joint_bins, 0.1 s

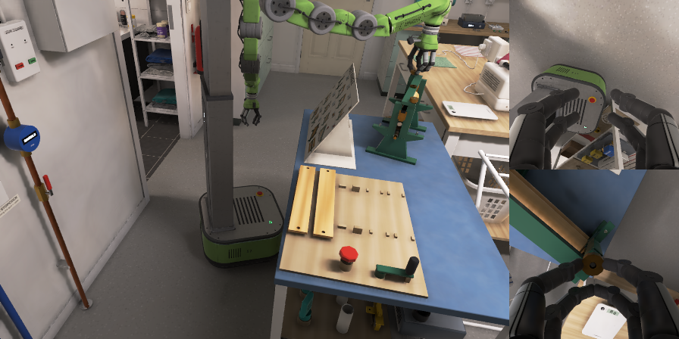R joints 3 73 -3 41 124 143 28, 708 -230 1112, -1 0 -100, -4 100 0, 20, tips 19 -19 145, 18 17 145, -18 4 140, -18 -5 140. L joints 74 -4 -4 68 155 86 -88, 135 388 604, -6 -20 -98, 98 19 -10, 40, tips 18 28 147, 18 -27 147, -18 -27 147, -18 27 147. Torso joints 784. Base. Camera -295 -1485 1574, 20 80 -56, 97 -22 3

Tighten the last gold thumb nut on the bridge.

129 128 126 130 126 131 170 12 128 128 128 128 128 128 128 129 129 128 128 128 128 128 128 128 128 128 128 81 128 128 128 128 128 128 128 128 128 128 128 128 128 128 128 128
